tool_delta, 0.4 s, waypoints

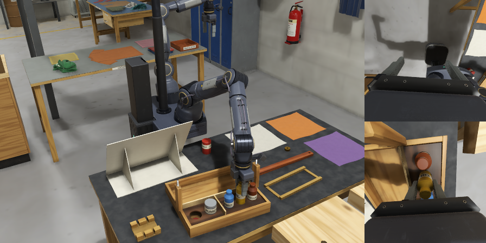R 203 953 1143, 0 100 0, 35 0 -94, 39. L 146 577 2228, 0 100 0, 40 0 -92, 110. Base. Camera 1060, -2 48 88, 100 4 0

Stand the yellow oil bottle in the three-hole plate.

R500500510500500500497 L500500500500500500500 B500500500
